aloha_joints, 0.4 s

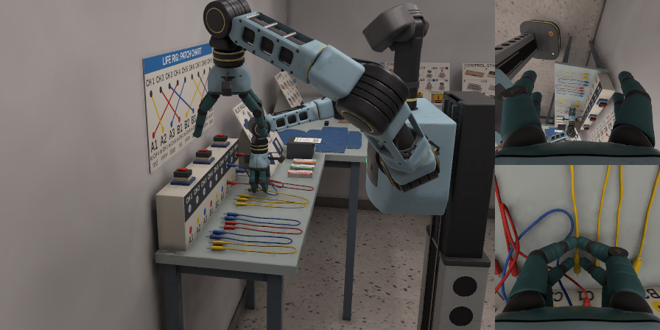R joints 88 78 -101 97 88 -78 -63, 441 -424 27, -2 1 -100, 14 99 0, 0, tips 19 -6 128, 19 5 128, -19 10 130, -19 -12 129. L joints 151 49 -122 82 -45 106 36, 439 273 404, 2 -20 -98, 100 8 0, 112, tips 19 66 131, 19 -66 131, -19 -66 131, -19 66 131. Torso joints 697. Base. Camera 289 1290 638, 11 -95 -29, -99 -11 -1
[2.637, 0.861, -2.135, 1.429, -0.792, 1.841, 0.627, 1.00, 0.019, 0.066, 0.131, 0.019, -0.066, 0.131, -0.019, -0.066, 0.131, -0.019, 0.066, 0.131, 1.527, 1.358, -1.754, 1.696, 1.544, -1.363, -1.091, 0.00, 0.019, -0.006, 0.128, 0.019, 0.005, 0.128, -0.019, 0.010, 0.130, -0.019, -0.012, 0.129, 0.697, 0.000, 0.000, 0.000]

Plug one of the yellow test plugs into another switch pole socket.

[2.634, 0.858, -2.135, 1.426, -0.792, 1.840, 0.625, 1.00, 0.019, 0.066, 0.131, 0.019, -0.066, 0.131, -0.019, -0.066, 0.131, -0.019, 0.066, 0.131, 1.628, 1.393, -1.640, 1.655, 1.590, -1.570, -1.186, 0.00, 0.019, 0.008, 0.121, 0.019, -0.016, 0.114, -0.019, -0.017, 0.114, -0.019, 0.015, 0.114, 0.697, 0.000, 0.000, 0.000]
